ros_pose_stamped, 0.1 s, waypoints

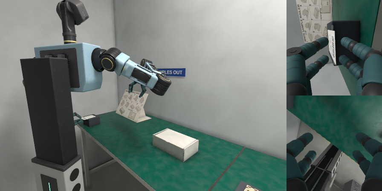R 400 -218 1157, -2 37 -93, 5 -93 -37, 70, tips 18 -43 131, 19 43 131, -19 43 131, -19 -43 131. L 380 324 902, 78 -59 -20, -16 12 -98, 19, tips 19 19 130, 19 -17 130, -19 -18 130, -19 17 130. Base. Camera -570 -636 1337, 92 34 -19, 35 -94 -2
right_pose: {position: {x: 0.4004, y: -0.2176, z: 1.1567}, orientation: {x: -0.981, y: -0.024, z: 0.004, w: 0.191}}
right_gripper: {position: 0.0702}
right_thumb: {thumb_x: 0.0185, thumb_y: -0.0431, thumb_z: 0.1311}
right_index: {index_x: 0.0186, index_y: 0.0432, index_z: 0.1308}
right_middle: {middle_x: -0.0186, middle_y: 0.0429, middle_z: 0.1311}
right_ring: {ring_x: -0.0186, ring_y: -0.0429, ring_z: 0.1313}
left_pose: {position: {x: 0.3798, y: 0.3242, z: 0.9024}, orientation: {x: -0.344, y: 0.696, z: -0.566, w: 0.279}}
left_gripper: {position: 0.0195}
left_thumb: {thumb_x: 0.0187, thumb_y: 0.0185, thumb_z: 0.1302}
left_index: {index_x: 0.0186, index_y: -0.0171, index_z: 0.1300}
left_middle: {middle_x: -0.0186, middle_y: -0.0177, middle_z: 0.1298}
left_ring: {ring_x: -0.0186, ring_y: 0.0170, ring_z: 0.1299}
base: {forward: 0.0000, left: 0.0000, turn_left: 0.000}

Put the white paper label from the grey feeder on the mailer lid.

right_pose: {position: {x: 0.4009, y: -0.2174, z: 1.1566}, orientation: {x: -0.982, y: -0.020, z: 0.000, w: 0.187}}
right_gripper: {position: 0.0699}
right_thumb: {thumb_x: 0.0184, thumb_y: -0.0432, thumb_z: 0.1311}
right_index: {index_x: 0.0186, index_y: 0.0431, index_z: 0.1308}
right_middle: {middle_x: -0.0186, middle_y: 0.0424, middle_z: 0.1312}
right_ring: {ring_x: -0.0186, ring_y: -0.0429, ring_z: 0.1314}
left_pose: {position: {x: 0.3963, y: 0.3179, z: 0.8973}, orientation: {x: -0.344, y: 0.699, z: -0.562, w: 0.278}}
left_gripper: {position: 0.0134}
left_thumb: {thumb_x: 0.0187, thumb_y: 0.0137, thumb_z: 0.1291}
left_index: {index_x: 0.0186, index_y: -0.0099, index_z: 0.1277}
left_middle: {middle_x: -0.0186, middle_y: -0.0106, middle_z: 0.1276}
left_ring: {ring_x: -0.0186, ring_y: 0.0096, ring_z: 0.1277}
base: {forward: 0.0000, left: -0.0001, turn_left: 0.000}
